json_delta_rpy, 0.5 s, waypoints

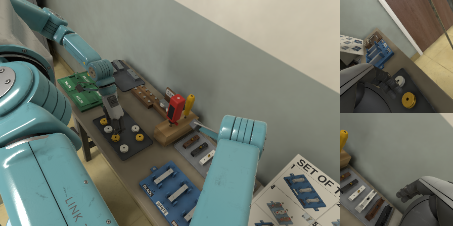R 405 -441 263, 0 0 -100, 100 0 0, 96, tips 15 -12 123, 21 106 124, 4 106 125. L 313 -32 55, -1 0 -100, 0 100 0, 43, tips 15 -18 125, 24 -76 126, 7 -76 125. Base. Camera 42 -502 706, 56 44 -71, 73 -66 17

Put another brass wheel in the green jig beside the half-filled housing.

{"right": {"position": {"x": 0.2, "y": 0.3, "z": 0.2}, "rotation": {"roll": 0.1, "pitch": 0.1, "yaw": 0.0}}, "left": {"position": {"x": -3.2, "y": -23.7, "z": -12.1}, "rotation": {"roll": -0.1, "pitch": -0.9, "yaw": 0.3}, "thumb": {"thumb_x": 0.1, "thumb_y": 0.3, "thumb_z": 0.0}, "index": {"index_x": 0.0, "index_y": -0.1, "index_z": 0.0}, "middle": {"middle_x": 0.0, "middle_y": -0.1, "middle_z": 0.0}}, "base": {"forward": -0.6, "left": 0.2, "turn_left": 0.0}}
